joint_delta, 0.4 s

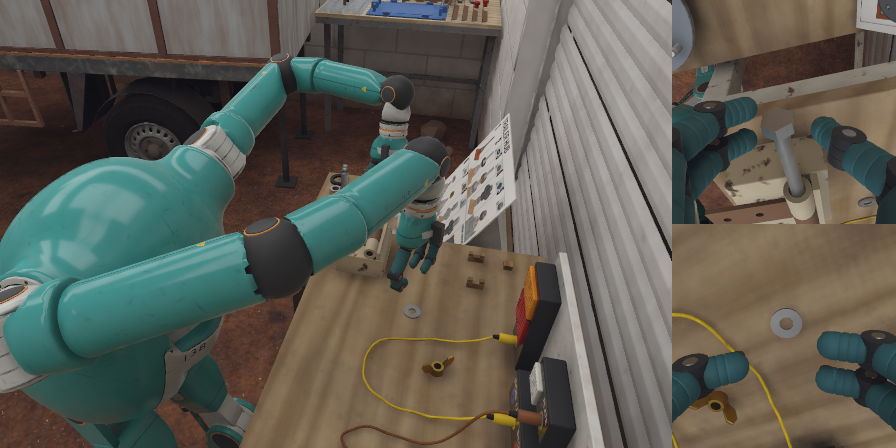R joints 133 5 -84 51 111 -91 -1, 456 192 83, 2 -3 -100, 27 96 -3, 38, tips 0 -29 131, 12 27 130, -12 26 130. L joints -39 95 65 112 -65 86 11, 338 436 63, 5 -26 -96, 99 -11 8, 34, tips 0 26 145, 12 -25 147, -12 -25 147. Torso joints 428. Base. Camera 562 -453 692, -29 74 -61, 93 37 0

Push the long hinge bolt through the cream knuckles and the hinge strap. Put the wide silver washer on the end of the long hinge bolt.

R466508487515491538677498t500502499i500499500m500500500 L511484478460536504393499t500500500i500500500m500500500
